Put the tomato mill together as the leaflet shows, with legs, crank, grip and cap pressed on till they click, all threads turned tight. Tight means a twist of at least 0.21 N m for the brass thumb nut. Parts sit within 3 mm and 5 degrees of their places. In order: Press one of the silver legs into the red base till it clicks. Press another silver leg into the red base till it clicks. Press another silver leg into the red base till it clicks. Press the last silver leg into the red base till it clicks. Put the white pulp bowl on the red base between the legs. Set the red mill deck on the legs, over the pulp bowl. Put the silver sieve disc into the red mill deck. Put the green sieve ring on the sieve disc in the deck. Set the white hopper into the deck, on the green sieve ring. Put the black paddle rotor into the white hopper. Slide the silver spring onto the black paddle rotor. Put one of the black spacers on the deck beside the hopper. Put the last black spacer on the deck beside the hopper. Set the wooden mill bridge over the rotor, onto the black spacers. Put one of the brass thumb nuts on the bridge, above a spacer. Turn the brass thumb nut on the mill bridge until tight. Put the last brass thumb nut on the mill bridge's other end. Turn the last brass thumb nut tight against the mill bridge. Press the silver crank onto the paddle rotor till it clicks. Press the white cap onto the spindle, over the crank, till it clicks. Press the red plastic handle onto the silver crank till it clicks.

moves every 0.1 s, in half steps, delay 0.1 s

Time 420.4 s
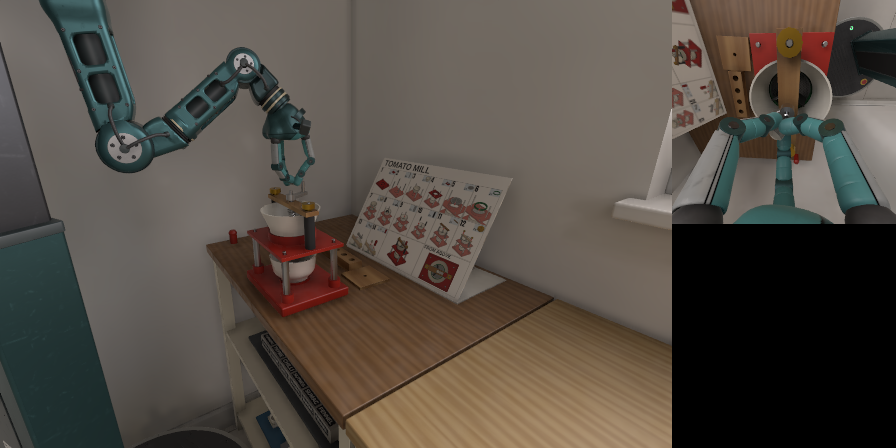C519 R475539441504600505400504497007t500489651i502501643m482511654e404517415

R504476544502500498500t497519489i484495489m538473466
R506504570506498497500t497519488i484495489m538473465
R506524590508498497500t497519488i484495489m538472465
R506532598508498497500t497519488i484495489m538472465
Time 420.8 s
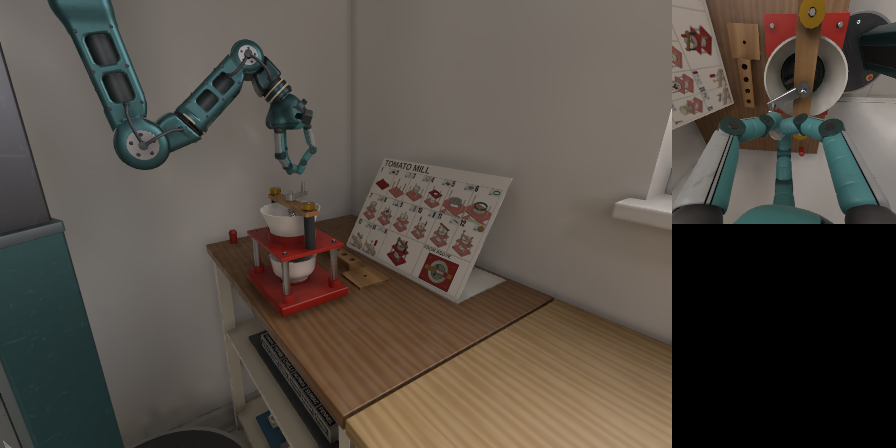C519 R477536455506599508400506496007t500489651i502501643m482511654e409516419

R499538597506500497500t497521487i482494487m539472462
R493542592508500497500t497524485i479492484m542470457
R481548583507498495500t497527482i476491480m545469452
R472554575507498495500t497529480i475490478m545469450
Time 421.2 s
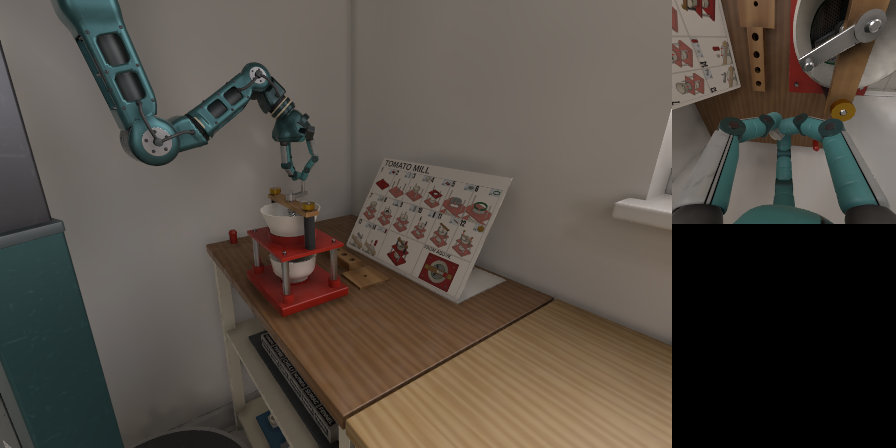C519 R476544473508599512400508496006t500489651i502501643m482511654e410516423

R461560568508498497500t497528480i475490478m544470454
R456564563508498497500t497528480i475490478m542470456
R449570558506498497500t497528480i475490478m543470455
R445572552506500497500t497525484i478492482m541470459
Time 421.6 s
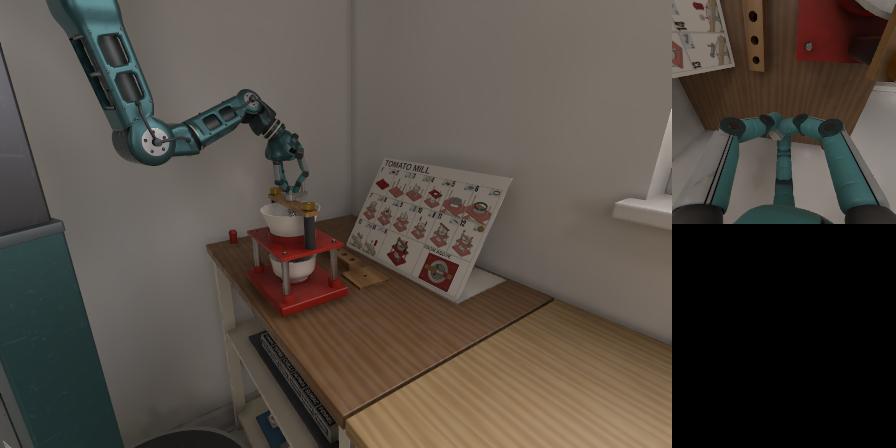C519 R468557487510598517401511495006t500489651i502501643m482511654e407516425

R442572546506500497500t497528481i475490478m544469453
R445568542506498497500t497526483i477492481m543470455
R455560537t497521487i482495487m537472465
R466554529504500499500t497519489i484496489m534473469
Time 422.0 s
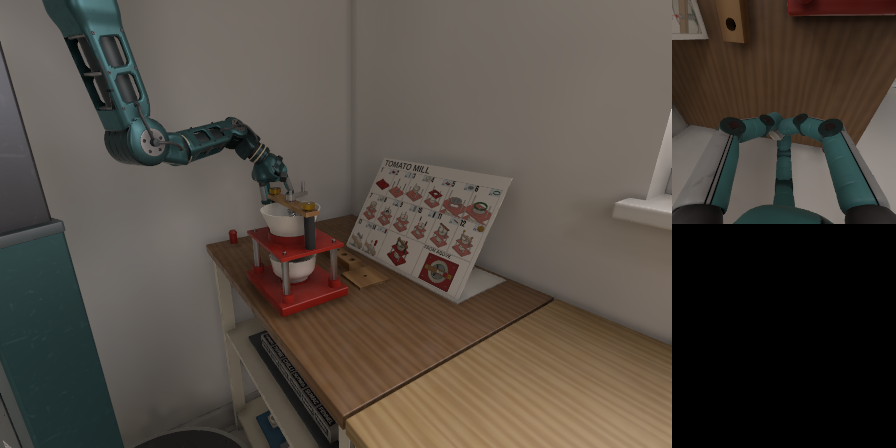C519 R456572497512597520401513494006t500489651i502501643m482511654e403516425

R475548522504500499500t497519489i484497489m537471465
R480544515t497519489i483497489m538471464
R485540510502500500500t497519489i483497489m538471464
R489536508t497519489i483497489m537471464
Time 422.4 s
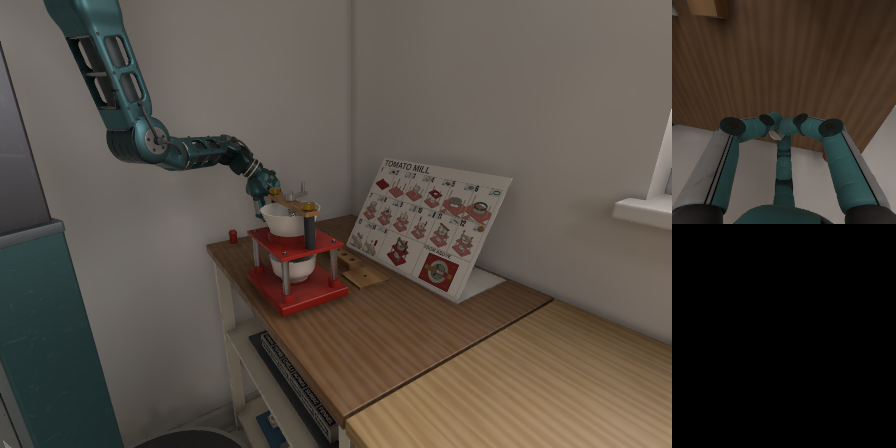C519 R451582501513597521401514494006t500489651i502501643m482511654e403516428

R493534507t497519489i483497489m537471464
R497532505t497519489i483497489m537470464
R498532502t498519489i483497489m537470464
R500532500t498519489i483497489m537470464
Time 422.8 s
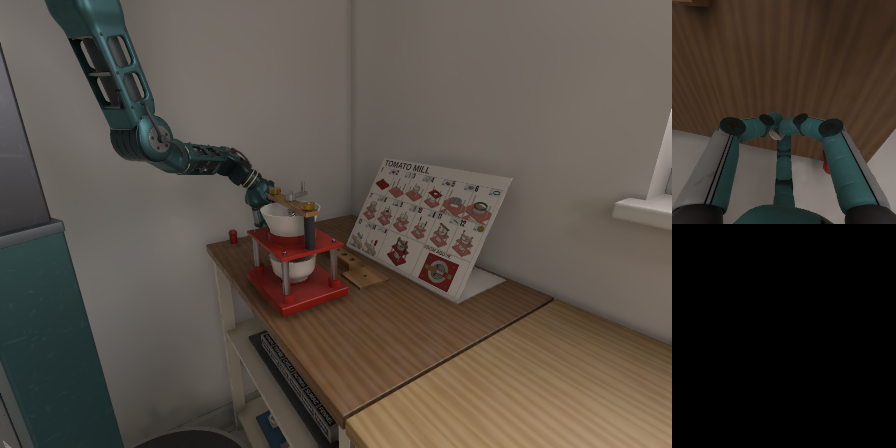C519 R450591503513597522401514495006t500489651i502501643m482511654e403515431

R500532500t498519489i483497490m537470464
R500530500t498519489i483497490m537470464
R500530500t498519488i483497489m537470463
R500530500t498519489i483497489m537470464
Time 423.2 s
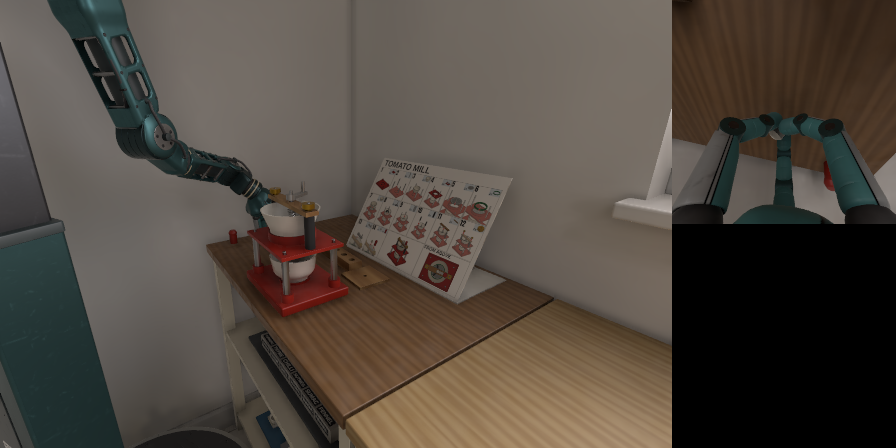C519 R450597503513597522401514495007t500489651i502501643m482511654e405514434

R500528498t498519489i483497489m537470464
R500522498t498519489i483497489m537470464
R500512500t498519488i483498489m537470463
Rt498519488i483498489m537469463
